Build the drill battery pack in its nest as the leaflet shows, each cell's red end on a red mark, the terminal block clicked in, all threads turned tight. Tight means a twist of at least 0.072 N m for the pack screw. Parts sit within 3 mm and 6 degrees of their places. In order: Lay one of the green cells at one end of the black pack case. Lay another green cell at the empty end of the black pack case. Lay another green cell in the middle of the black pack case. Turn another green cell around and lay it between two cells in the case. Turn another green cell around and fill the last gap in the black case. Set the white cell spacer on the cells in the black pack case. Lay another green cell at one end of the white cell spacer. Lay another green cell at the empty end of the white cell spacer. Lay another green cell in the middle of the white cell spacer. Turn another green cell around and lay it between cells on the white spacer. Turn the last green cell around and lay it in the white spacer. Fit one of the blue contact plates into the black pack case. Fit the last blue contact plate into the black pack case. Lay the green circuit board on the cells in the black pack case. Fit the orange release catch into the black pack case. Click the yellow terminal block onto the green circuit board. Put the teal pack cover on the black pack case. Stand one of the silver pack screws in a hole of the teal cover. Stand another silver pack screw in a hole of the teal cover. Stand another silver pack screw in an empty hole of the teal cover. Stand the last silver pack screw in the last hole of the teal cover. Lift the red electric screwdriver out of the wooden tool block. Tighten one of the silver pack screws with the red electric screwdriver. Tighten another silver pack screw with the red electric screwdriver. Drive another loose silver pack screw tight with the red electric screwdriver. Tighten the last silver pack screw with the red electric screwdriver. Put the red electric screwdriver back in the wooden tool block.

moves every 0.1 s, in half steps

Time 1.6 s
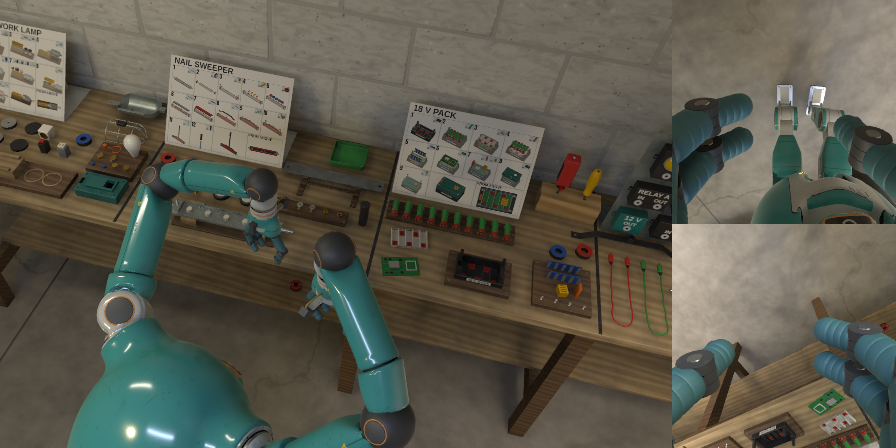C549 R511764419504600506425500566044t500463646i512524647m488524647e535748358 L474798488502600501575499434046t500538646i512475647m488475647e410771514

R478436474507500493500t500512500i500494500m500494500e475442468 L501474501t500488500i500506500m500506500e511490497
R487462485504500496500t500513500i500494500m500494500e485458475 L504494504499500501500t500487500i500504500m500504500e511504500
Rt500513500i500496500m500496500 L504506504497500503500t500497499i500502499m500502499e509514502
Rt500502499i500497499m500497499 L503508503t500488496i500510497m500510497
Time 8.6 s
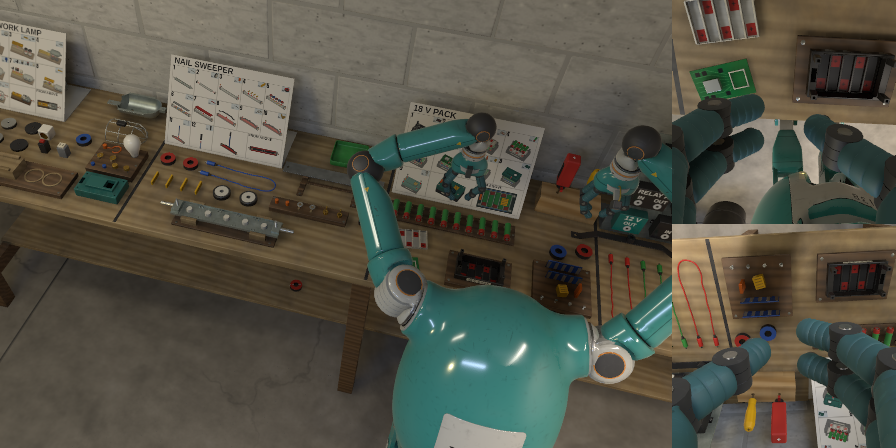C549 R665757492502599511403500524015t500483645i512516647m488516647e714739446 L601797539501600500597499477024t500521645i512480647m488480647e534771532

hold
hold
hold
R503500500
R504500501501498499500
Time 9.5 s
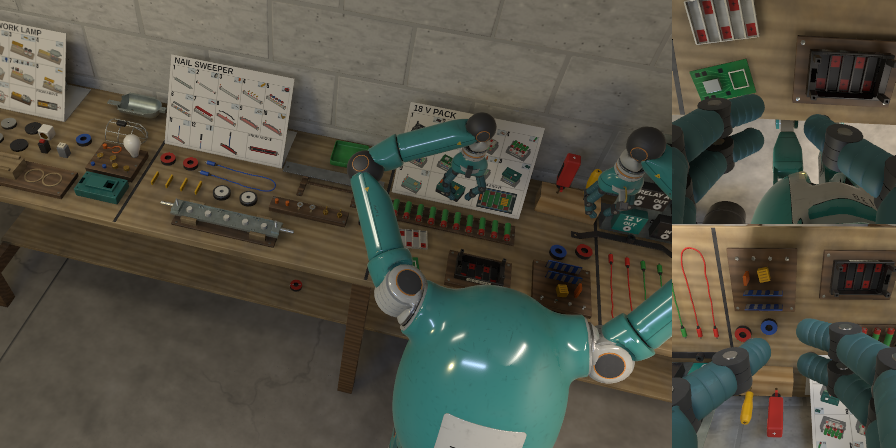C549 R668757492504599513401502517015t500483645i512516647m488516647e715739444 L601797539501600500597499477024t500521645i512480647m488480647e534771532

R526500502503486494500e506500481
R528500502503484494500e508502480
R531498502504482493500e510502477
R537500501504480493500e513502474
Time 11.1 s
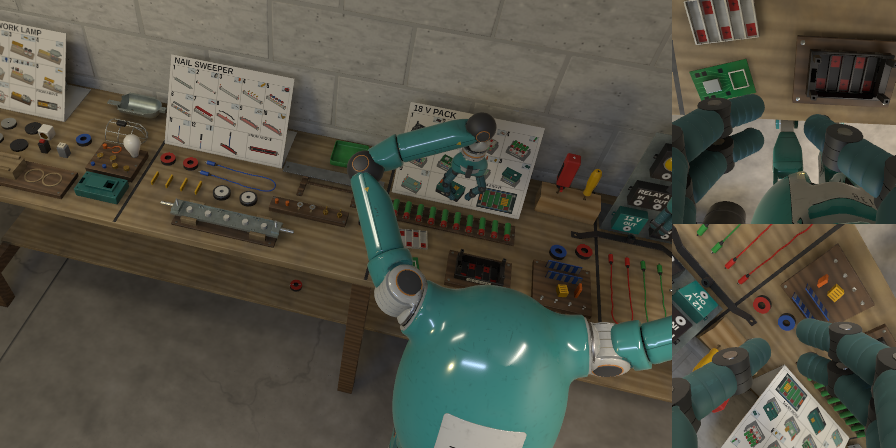C549 R711765491508597525429523433015t500483645i512516647m488516647e730749420 L601797539501600500597499477024t500521645i512480647m488480647e534771532

R554538501495448490500e526534483
R550542502495444490500e526536486
R544546505495442490500e525538490
R539548508497440492500e525538496
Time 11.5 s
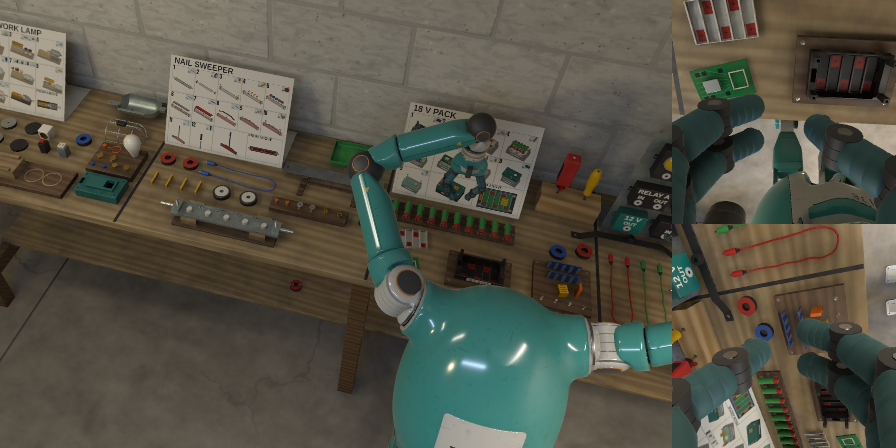C549 R721774492504597524464524410015t500483645i512516647m488516647e736757418 L601797539501600500597499477024t500521645i512480647m488480647e534771532

R533552511495438493500e524538500
R526556513494434492500e523536505
R520558516495432490500e523538510
R512556519497432492500e520536513
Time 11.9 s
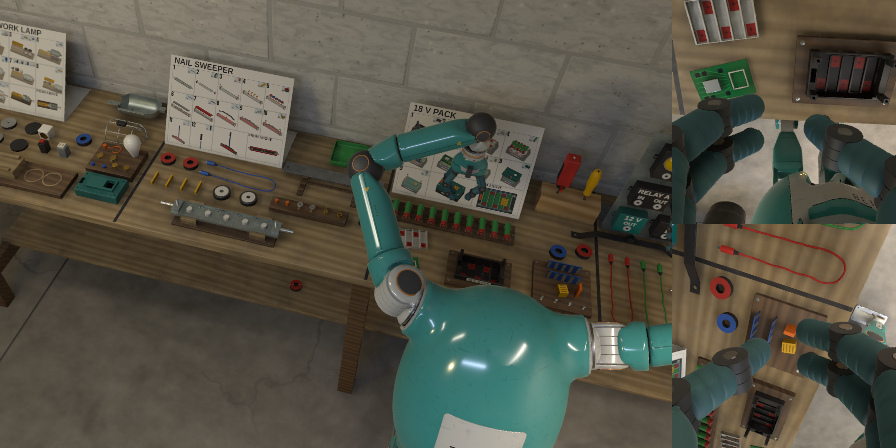C549 R727786495498598522513522403015t500483645i512516647m488516647e741766419 L601797539501600500597499477024t500521645i512480647m488480647e534771532

R507558522497432492500e518534519
R500558524497428492500e518532522
R494554524498428493500e515532525
R487552526498428493500e513526531
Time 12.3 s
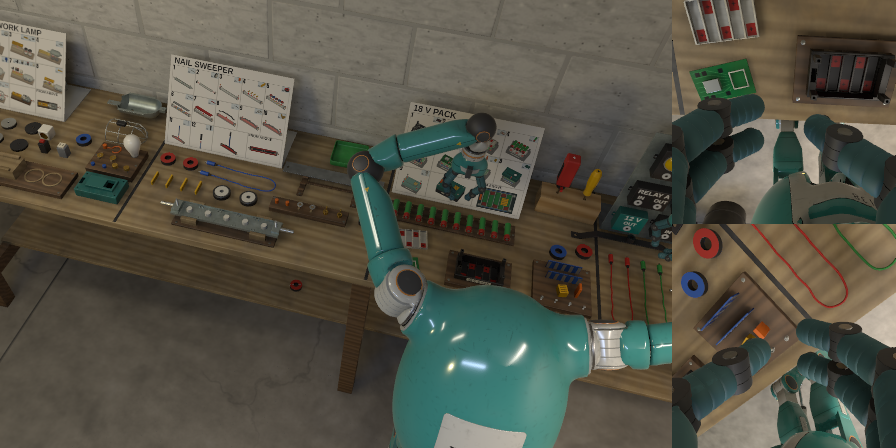C549 R726799500493598518561518423015t500483645i512516647m488516647e745773424 L601797539501600500597500477024t500521645i512480647m488480647e534771533

R483550528500428492500e510522531
R480552525500428492500e508522532
R477546525500430492500e506516532
R476542524498430493500e504516537
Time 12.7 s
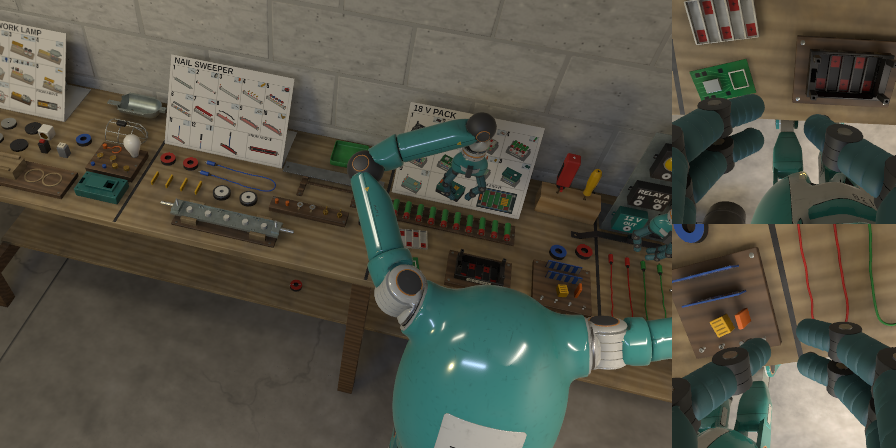C549 R723808505491599513590513459015t500483645i512516647m488516647e747778431 L601797539501600500597499477024t500521645i512480647m488480647e534771532

R474542522498432493500e503514535
R473538521500434492500e501510531
R471534520500438492500e499506534
R472530515498442493500e496500534
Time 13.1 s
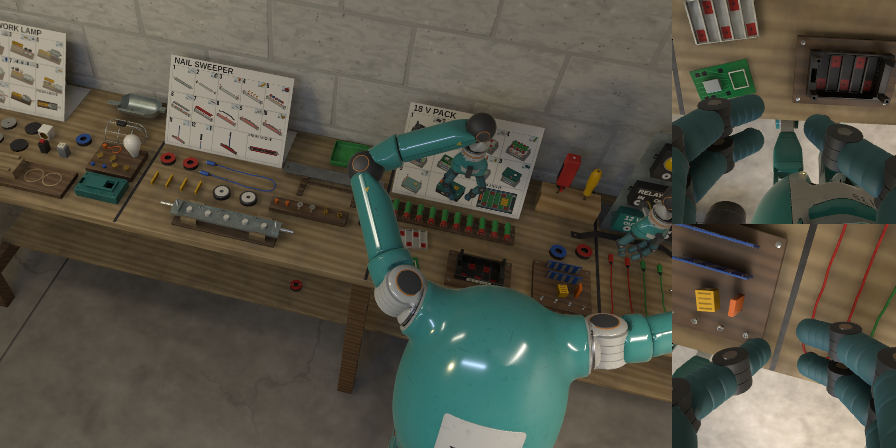C549 R716818510492599507599507513015t500483645i512516647m488516647e747780439 L601797539501600500597500477024t500521645i512480647m488480647e534771532

R474526514498442493500e497502530
R475524512498446493500e496500528
R476524511498452493500e495498526
R479520511498456496500e494498524
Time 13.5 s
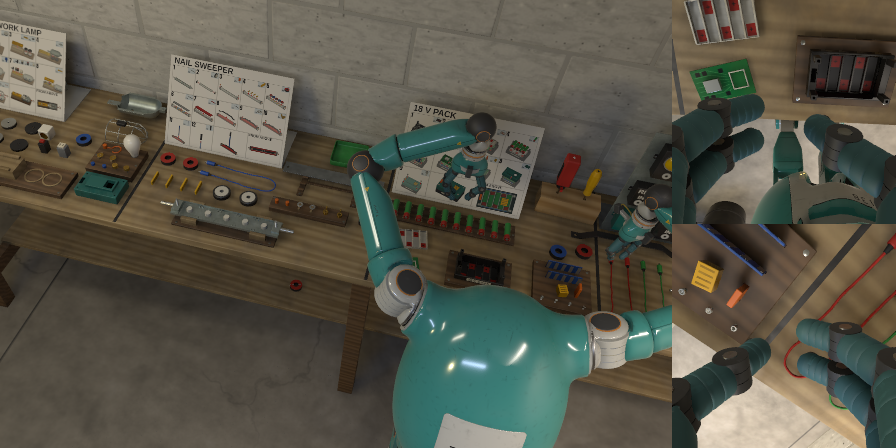C549 R711822512495600503589503546015t500483645i512516647m488516647e746780445 L601797539501600500597499477024t500521645i512480647m488480647e534771532

R482518508498460496500e495498520
R485516505498464496500e495498517
R486510506498468496500e494494516
R487510505498474496500e494494516
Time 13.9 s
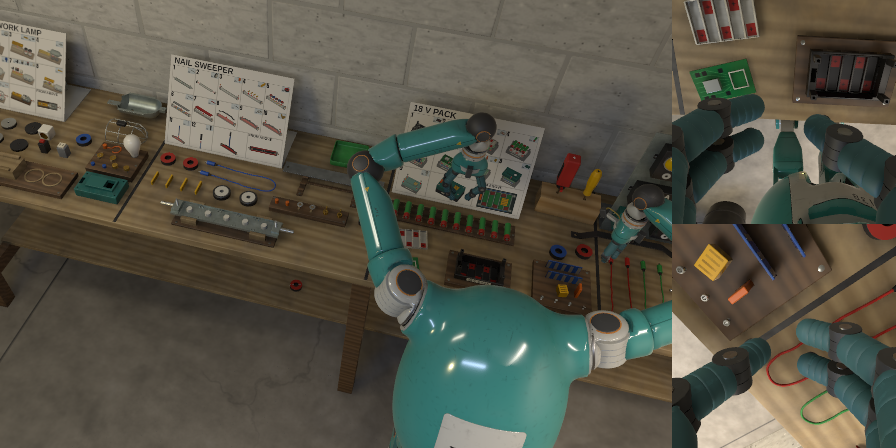C549 R708826514498600501571501570015t500483645i512516647m488516647e745779449 L601797539501600500597499477024t500521645i512480647m488480647e534771532

R490508505498478496500e496494510
R493506502500482497500
R496504502499488499500
R497504500500494500500
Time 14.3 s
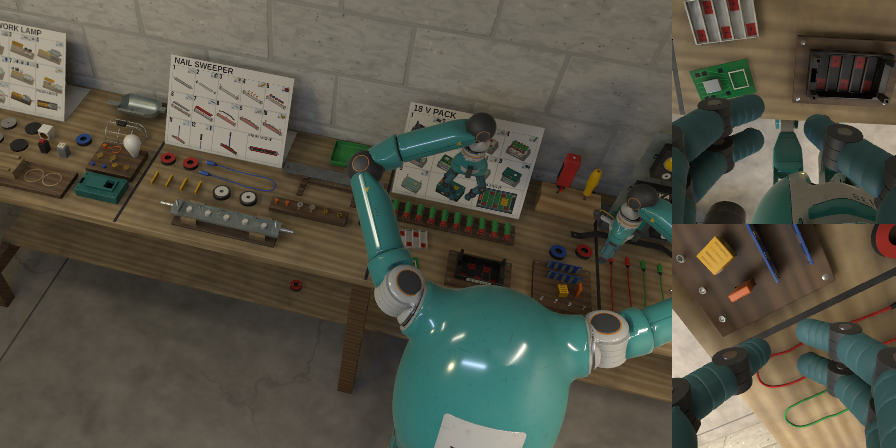C549 R706827514500600500563500578015t500483645i512516647m488516647e745779451 L601797539501600500597499477024t500521645i512480647m488480647e534771532

R499502501500498500500
hold
hold
L496508507e488494495
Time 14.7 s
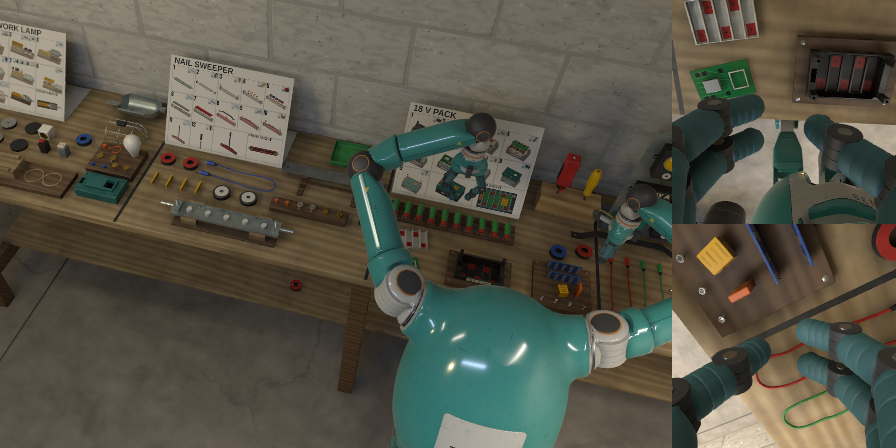C549 R706827514500600500562500578015t500483645i512516647m488516647e745779452 L601797539501600500597499477024t500521645i512480647m488480647e534771532

L488520516e481490491
L476538532e465488484
L467552548e460490482
L457568561e457512488
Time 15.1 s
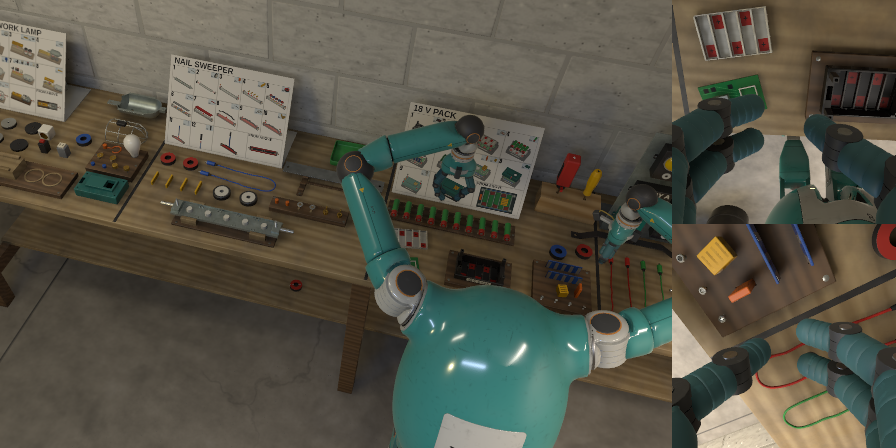C549 R706827514500600500562500578015t500483645i512516647m488516647e745779452 L595806548500600500597500477023t500521645i512480647m488480647e527769530

L453576568e462530495
L452584573
R500498500 L452578573500500500500
L451580571
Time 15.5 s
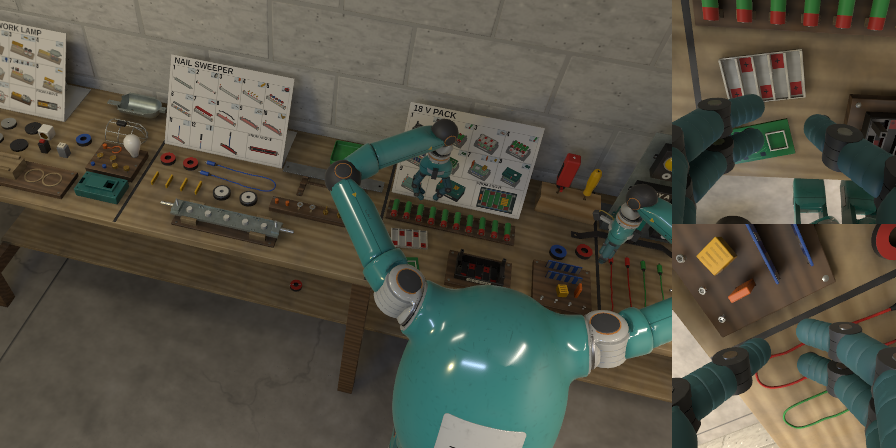C549 R706827514500600500562500578015t500483645i512516647m488516647e745779452 L586822562500600500597500477023t500521645i512480647m488480647e520777529

L451580571
L451580571
L452578570
L457572564
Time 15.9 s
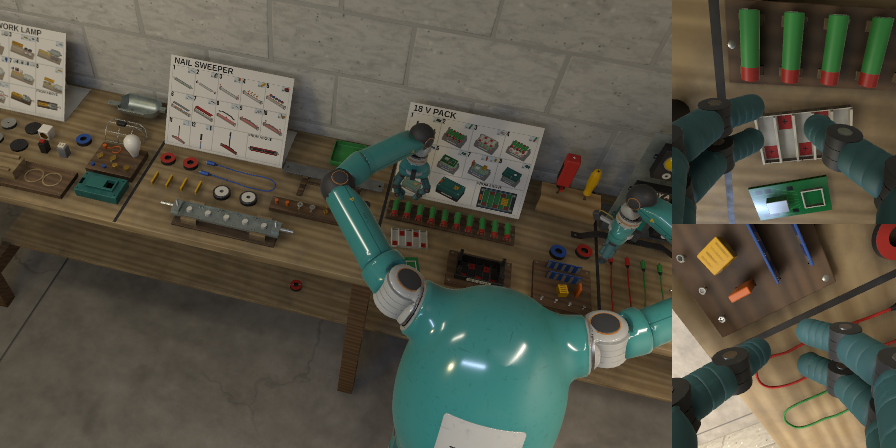C549 R706827514500600500562500578015t500483645i512516647m488516647e745779452 L575839577500600499597500477023t500521645i512480647m488480647e517786530

L464560554
L475542539501500499500
L485526522
L493512510
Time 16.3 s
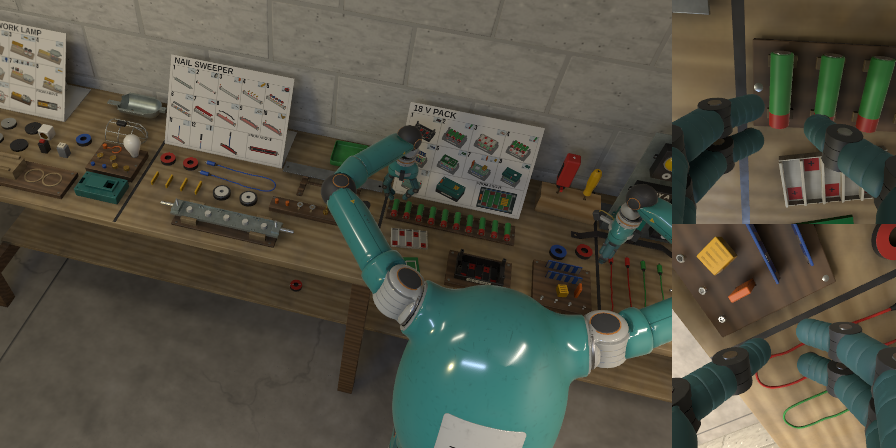C549 R706827514500600500562500578015t500483645i512516647m488516647e745779452 L568850586501600500597499477024t500521645i512480647m488480647e518791531

hold
hold
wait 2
L500512500
L499526501
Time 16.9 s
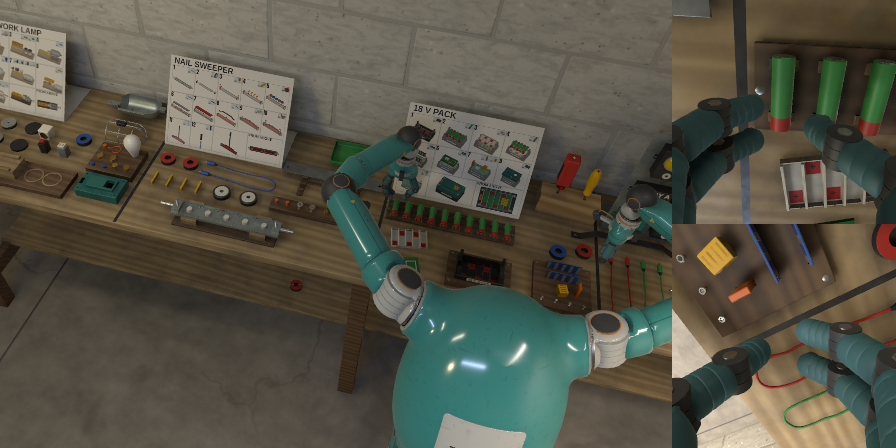C549 R706827514500600500562500578015t500483645i512516647m488516647e745779452 L569850586501600500597499477024t500521645i512480647m488480647e518791531

L499542501499502501500
L499550501
L500546500
L500532500
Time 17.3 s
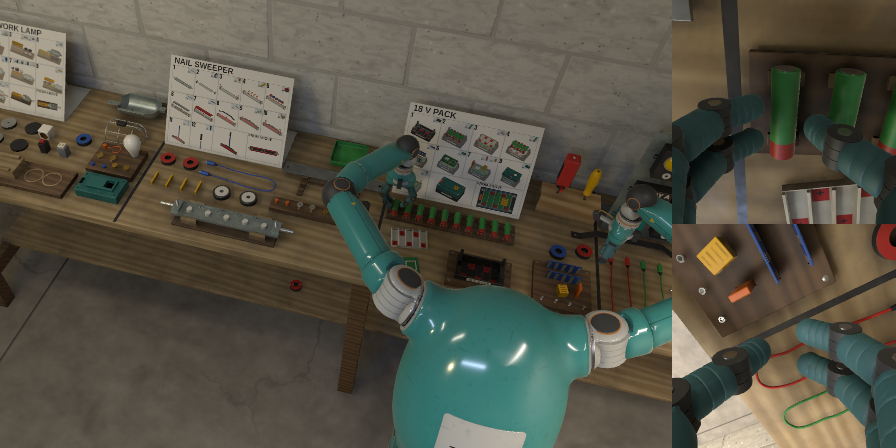C549 R706827514500600500562500578015t500483645i512516647m488516647e745779452 L568860587500600499597500476024t500521645i512480647m488480647e519796531

L500518500
L500508500e501496499
hold
L500500500
